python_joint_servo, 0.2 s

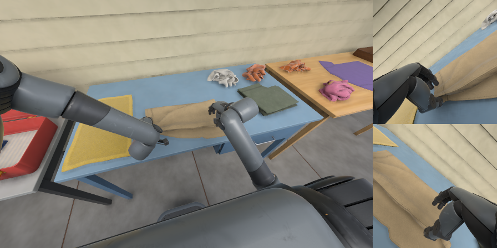R joints -6 22 -8 134 9 -80 19, 493 -263 910, 13 0 -99, 99 0 13, 60, tips 17 9 124, 27 85 125, 6 85 124, -16 85 121. L joints 105 35 -125 115 -160 72 -42, 551 68 861, 46 0 -89, -89 0 -46, 31, tips 17 -23 123, 26 -70 125, 6 -70 125, -15 -69 121. Torso joints 642. Base. Head -14 52. Camera 123 -19 1390, 60 -15 -78, -25 -97 0
right.servo_j([-0.108, 0.382, -0.134, 2.347, 0.160, -1.405, 0.333])
right.gripper.move(0.060)
right.move_thumb(0.017, 0.009, 0.124)
right.move_index(0.027, 0.085, 0.125)
right.move_middle(0.006, 0.085, 0.124)
right.move_ring(-0.016, 0.085, 0.121)
left.servo_j([1.836, 0.608, -2.177, 2.003, -2.801, 1.262, -0.729])
left.gripper.move(0.031)
left.move_thumb(0.017, -0.023, 0.123)
left.move_index(0.026, -0.070, 0.125)
left.move_middle(0.006, -0.070, 0.125)
left.move_ring(-0.015, -0.069, 0.121)
torso.move(0.642)
base.move(0.000, 0.000, 0.000)
head.move(-0.250, 0.901)

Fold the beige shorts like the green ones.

right.move_thumb(0.017, 0.008, 0.124)
left.servo_j([1.844, 0.615, -2.174, 2.017, -2.787, 1.260, -0.733])
left.move_index(0.025, -0.070, 0.124)
left.move_middle(0.006, -0.071, 0.125)
left.move_ring(-0.014, -0.070, 0.121)
